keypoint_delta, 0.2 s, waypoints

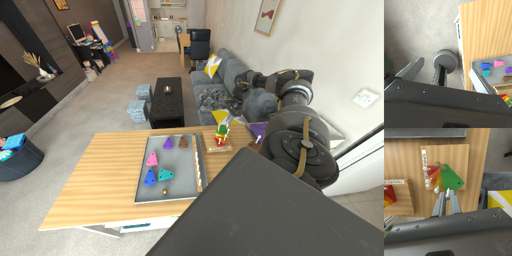R 244 570 638, -16 99 -6, -32 0 95, 11. L -495 326 -10, 0 100 0, 32 0 95, 110. Base. Head -45 45. Camera 755, 0 71 71, 100 0 0

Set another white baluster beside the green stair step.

R500505500496501511504500490 L500500500 B500500500
